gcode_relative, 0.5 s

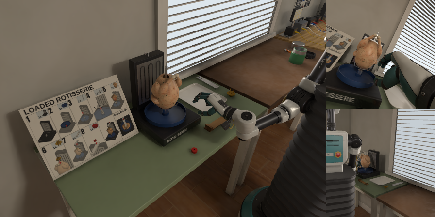R 524 -352 985, 40 -70 -59, 9 -61 79, 40, tips 15 19 124, 24 74 125, 7 75 125, -10 40 66, -22 39 60. Base. Camera 1005 380 1609, -31 -74 -60, -92 38 1

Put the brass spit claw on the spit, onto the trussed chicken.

G91 G1 X1.6 Y1.0 Z-0.5
M100 (base) 57.8 29.9 -12.1
